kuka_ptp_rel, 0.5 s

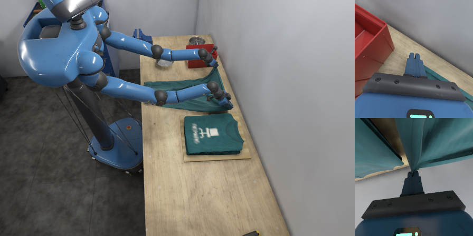R joints 1 56 50 -8 -64 12, 863 -252 975, 66 -13 -74, 20 98 1, 3. L joints -9 64 32 -25 -58 -142, 879 167 973, 65 26 -71, 38 -93 1, 2. Torso joints 600. Base. Camera 359 -1017 1991, 11 57 -81, 99 -15 3

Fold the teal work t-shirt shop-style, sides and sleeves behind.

R: PTP_REL {A1 0.68, A2 0.05, A3 0.03, A4 -1.21, A5 0.07, A6 1.03}
R: GRIP(0.0)
L: PTP_REL {A1 -0.08, A2 0.35, A3 -0.80, A4 -0.51, A5 0.15, A6 0.41}
L: GRIP(0.0)
